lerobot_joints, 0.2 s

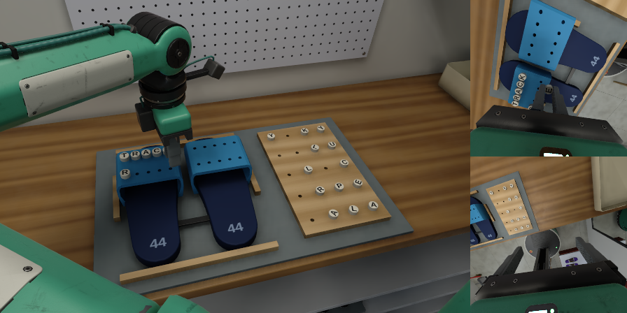R joints 124 42 -90 105 -59 105 -113, 488 -185 400, 0 0 -100, 0 -100 0, 110. L joints 106 61 -109 110 95 -83 -27, 541 331 129, 0 0 -100, -96 -27 0, 15. Torso joints 594. Camera 75 304 565, 71 -13 -69, -15 -99 3
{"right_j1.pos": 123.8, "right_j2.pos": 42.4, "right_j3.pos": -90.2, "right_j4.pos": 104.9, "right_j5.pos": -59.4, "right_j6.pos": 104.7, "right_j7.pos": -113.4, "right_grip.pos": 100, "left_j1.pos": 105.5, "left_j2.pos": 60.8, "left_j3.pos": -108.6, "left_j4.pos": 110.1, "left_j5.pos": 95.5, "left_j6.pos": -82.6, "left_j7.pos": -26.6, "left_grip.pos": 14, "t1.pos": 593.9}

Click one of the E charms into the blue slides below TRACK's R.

{"right_j1.pos": 123.7, "right_j2.pos": 42.5, "right_j3.pos": -90.3, "right_j4.pos": 105.2, "right_j5.pos": -59.6, "right_j6.pos": 104.5, "right_j7.pos": -113.4, "right_grip.pos": 100, "left_j1.pos": 105.8, "left_j2.pos": 64.1, "left_j3.pos": -110.0, "left_j4.pos": 107.0, "left_j5.pos": 95.1, "left_j6.pos": -82.6, "left_j7.pos": -38.6, "left_grip.pos": 0, "t1.pos": 596.0}
